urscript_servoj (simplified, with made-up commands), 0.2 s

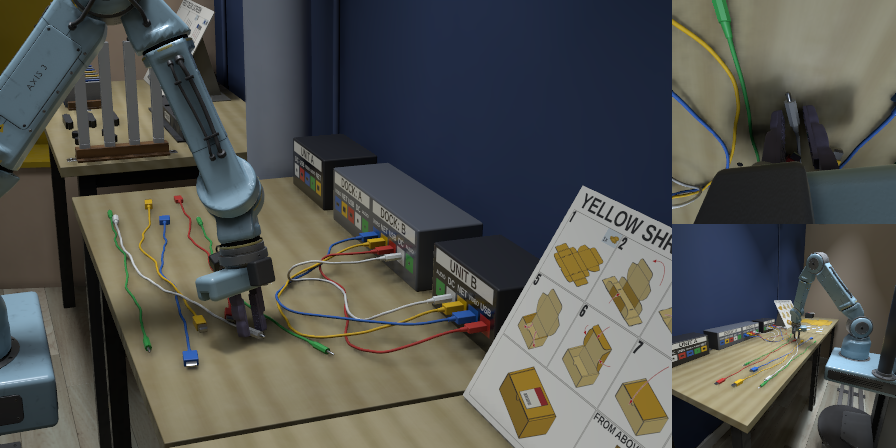R joints -14 33 -28 129 6 15 42, 466 -101 17, 11 -23 -97, -90 -43 0, 20. Torso joints 407. Base. Camera 127 -1364 608, 32 89 -32, 94 -34 0
servoj([-0.2410, 0.5742, -0.4839, 2.2466, 0.1069, 0.2665, 0.7401])
rq_move(185)
set_torso([0.407])
set_base([0.000, 0.000, 0.0000])

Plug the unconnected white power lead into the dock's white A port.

servoj([-0.2344, 0.5812, -0.4756, 2.2475, 0.1133, 0.2547, 0.7411])
